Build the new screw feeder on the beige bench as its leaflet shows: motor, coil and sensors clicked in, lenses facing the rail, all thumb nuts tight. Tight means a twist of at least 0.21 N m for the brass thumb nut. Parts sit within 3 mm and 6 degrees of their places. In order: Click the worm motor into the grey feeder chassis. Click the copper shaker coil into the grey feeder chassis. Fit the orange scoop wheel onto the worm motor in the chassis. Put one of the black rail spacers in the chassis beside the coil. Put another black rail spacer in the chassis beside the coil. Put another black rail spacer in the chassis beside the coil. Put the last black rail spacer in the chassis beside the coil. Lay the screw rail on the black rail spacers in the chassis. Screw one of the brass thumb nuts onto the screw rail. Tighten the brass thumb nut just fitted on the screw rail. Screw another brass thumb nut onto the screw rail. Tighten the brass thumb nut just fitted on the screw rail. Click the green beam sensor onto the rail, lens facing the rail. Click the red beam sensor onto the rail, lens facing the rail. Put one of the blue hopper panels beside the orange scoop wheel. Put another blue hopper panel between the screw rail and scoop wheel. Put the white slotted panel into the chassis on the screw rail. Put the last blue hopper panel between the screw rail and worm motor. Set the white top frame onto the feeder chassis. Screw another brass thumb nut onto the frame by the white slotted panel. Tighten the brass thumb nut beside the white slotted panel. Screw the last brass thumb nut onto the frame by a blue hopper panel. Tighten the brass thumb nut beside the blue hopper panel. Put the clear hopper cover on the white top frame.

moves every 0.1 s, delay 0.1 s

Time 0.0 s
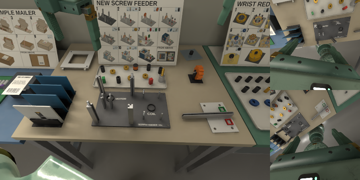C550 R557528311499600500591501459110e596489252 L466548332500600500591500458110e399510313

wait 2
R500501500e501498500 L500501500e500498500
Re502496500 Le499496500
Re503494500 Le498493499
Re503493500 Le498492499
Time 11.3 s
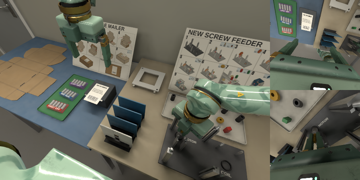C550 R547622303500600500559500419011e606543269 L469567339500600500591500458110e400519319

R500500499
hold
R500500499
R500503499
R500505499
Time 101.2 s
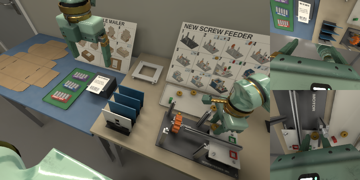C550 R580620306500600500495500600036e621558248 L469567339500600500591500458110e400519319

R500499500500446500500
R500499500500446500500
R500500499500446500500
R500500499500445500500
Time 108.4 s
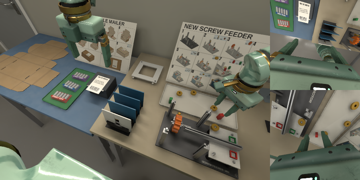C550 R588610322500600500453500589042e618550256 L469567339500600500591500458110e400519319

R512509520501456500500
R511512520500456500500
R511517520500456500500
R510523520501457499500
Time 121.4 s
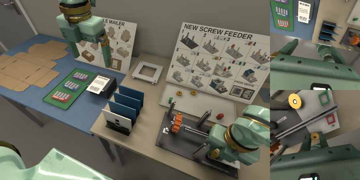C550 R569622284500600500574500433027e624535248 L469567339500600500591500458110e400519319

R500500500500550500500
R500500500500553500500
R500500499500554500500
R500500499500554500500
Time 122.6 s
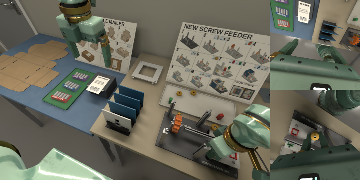C550 R569622284500600500401500489027e626553241 L469567339500600500591500458110e400519319

R499499498500554501500
R498499499500554500500
R498499499500553500500
R498499499500553501500
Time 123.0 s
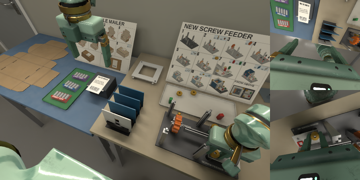C550 R569622284500600500421500562027e626559239 L469567339500600500591500458110e400519319

R498499499500553501500
R498499499500553501500
R498499499500553501500
R497499499500553501500
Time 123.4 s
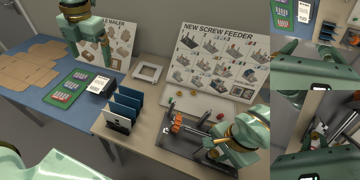C550 R570622283500600500487500599027e625566237 L469567339500600500591500458110e400519319

R497499500500554501500e496513496
R497499500500554501500
R497499500500553501500
R498498500500551500500
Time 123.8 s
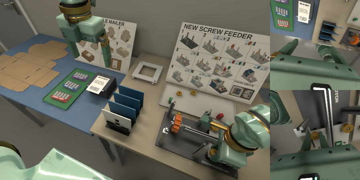C550 R570622283500600500560500580027e623571235 L469567339500600500591500458110e400519319

R498498500501536500500
R498498501501516501500
hold
hold
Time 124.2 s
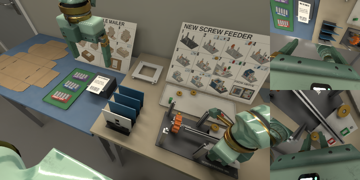C550 R570622283500600500583500556027e622574234 L469567339500600500591500458110e400519319

R498498501500499500510
R498498501500499500508
R498499500500498500500
R499500499501482501500
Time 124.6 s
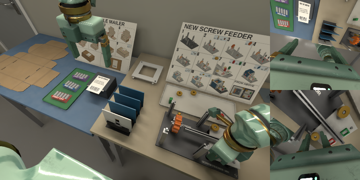C550 R569622284500600500582500557035e622574235 L469567339500600500591500458110e400519319

R500500499501461501500
R500500500500448500500
R500500500500445499500
R500499500500446500500
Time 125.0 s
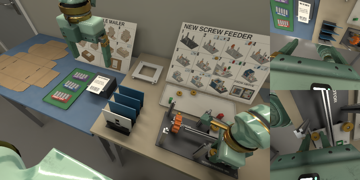C550 R569622284500600500540500592035e623571235 L469567339500600500591500458110e400519319

R500499499500446500500
R500500499500446500500
R500500499500446500500
R500499500500446500500
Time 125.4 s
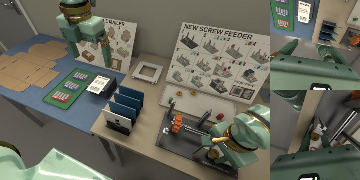C550 R569622283500600500455500589035e625563238 L469567339500600500591500458110e400519319

R500499500500446500500
R500499500500446500500
R500500499500446500500
R500500499500446500500
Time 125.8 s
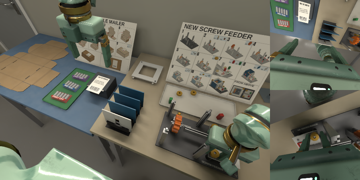C550 R569622284500600500405500531035e626556240 L469567339500600500591500458110e400519319

R500499499500446500500
R500499500500446500500
R500500500500446501500
R500500500500446501500
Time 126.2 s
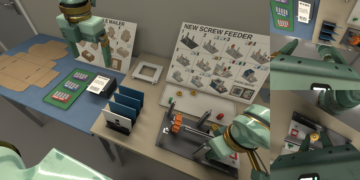C550 R569622284500600500411500455035e626551242 L469567339500600500591500458110e400519319

R500499499500446500500
R500499499500446500500
R500500500500446500500
R501500500500446500500e498484506
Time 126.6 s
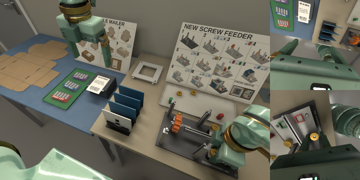C550 R569622284500600500469500405035e626545245 L469567339500600500591500458110e400519319

R500499499500446500500
R500499499500446500500
R500500500500446500500
R500500500500446500500
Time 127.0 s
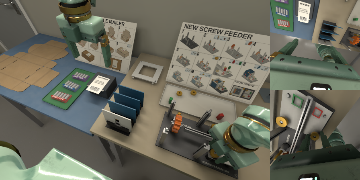C550 R569622283500600500545500411035e625538247 L469567339500600500591500458110e400519319

R500499500500446500500
R500499499500446500500
R500499499500447500500
R500500500500463500500
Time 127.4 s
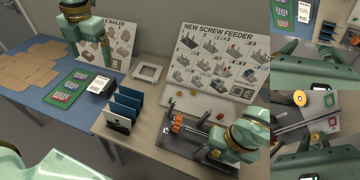C550 R569622283500600501595500468035e623532249 L469567339500600500591500458110e400519319

R500500500500484500500
hold
R500499499500500500482
hold
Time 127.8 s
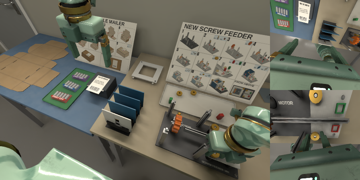C550 R569622284500600501598500482035e623531250 L469567339500600500591500458110e400519319

hold
hold
R500499500500502500500
R500499500500518500500
R499499500500539500500
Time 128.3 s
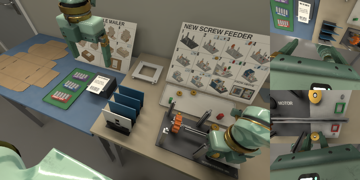C550 R569622283500600501596500473027e623532249 L469567339500600500591500458110e400519319

R500499500499551500500
R500499500499554500500
R500499500500555500500
R500499500500555500500
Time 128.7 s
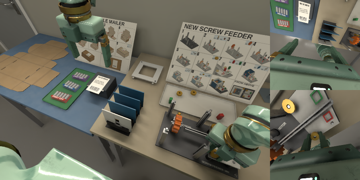C550 R569622283500600500551500414027e625538247 L469567339500600500591500458110e400519319

R500499500500555500500e502511496
R500499499500554500500
R500499499500554500500
R500499499500555500500
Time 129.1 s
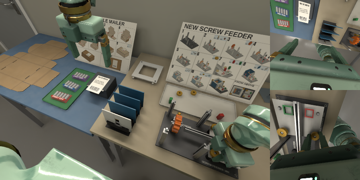C550 R569622283500600500475500403027e626543245 L469567339500600500591500458110e400519319

R500499499500555500500
R500499499500555500500
R500499499500555500500
R499499498500555500500
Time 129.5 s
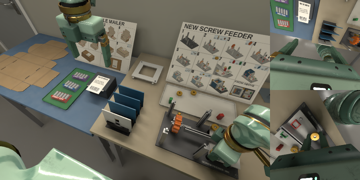C550 R569622284500600500413500450027e626550242 L469567339500600500591500458110e400519319

R499499498500554500500
R499499498500554500500
R499499498499554500500
R498499498500555501500
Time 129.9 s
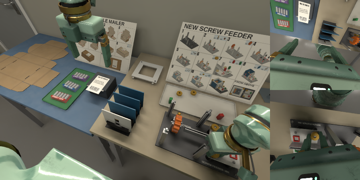C550 R569622284500600500404500526027e626556240 L469567339500600500591500458110e400519319

R498499498500555501500
R498499499500554501500
R498498499500554501500
R498498499500554501500e498512496
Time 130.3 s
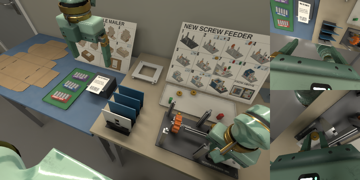C550 R570622284500600500451500587027e625563238 L469567339500600500591500458110e400519319

R497498499500554501500
R497498499500555501500
R497498500500555501500
R497498500500554501500
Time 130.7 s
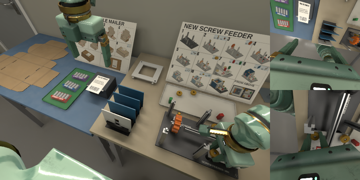C550 R570622283500600500528500596027e624568236 L469567339500600500591500458110e400519319

R497498500500554501500
R497498500501553501500
R497498501501537501500
hold
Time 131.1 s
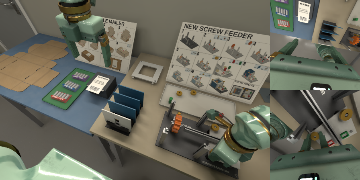C550 R570622283500600500583500555027e622574234 L469567339500600500591500458110e400519319

R498498501
hold
R498498501500500500510
R498498501500500500508
hold
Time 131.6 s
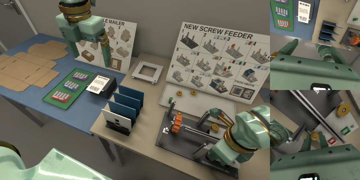C550 R569622283501600500585499553037e621574234 L469567339500600500591500458110e400519319

hold
R499500499500498501500
R500500499500482500500
R500499500501461500500
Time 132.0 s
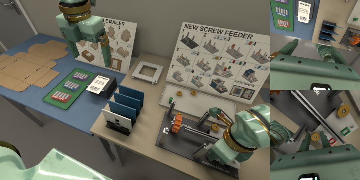C550 R569622283500600500583500556035e622574235 L469567339500600500591500458110e400519319

R500499500501449500500
R500500499500446500500
R500500499500445500500
R500499500500445500500
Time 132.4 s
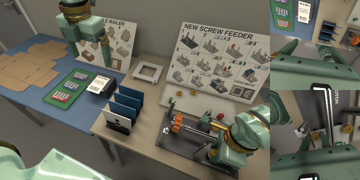C550 R569622283500600500525500597035e624567236 L469567339500600500591500458110e400519319

R500499500500446500500
R500499499500446500500
R500500499500446500500
R500500499500446500500
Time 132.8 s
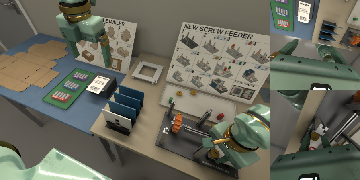C550 R569622283500600500449500586035e626561238 L469567339500600500591500458110e400519319

R500499500500446500500
R500499500500446500500
R500499500500446500500
R500499499500446500500
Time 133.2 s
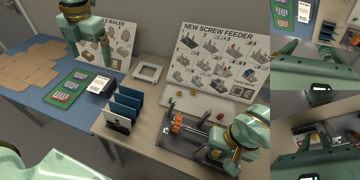C550 R569622283500600500403500525035e626555241 L469567339500600500591500458110e400519319

R500499499500446500500e500482506
R500500500500446500500
R500500500500446500500
R500499499500446501500
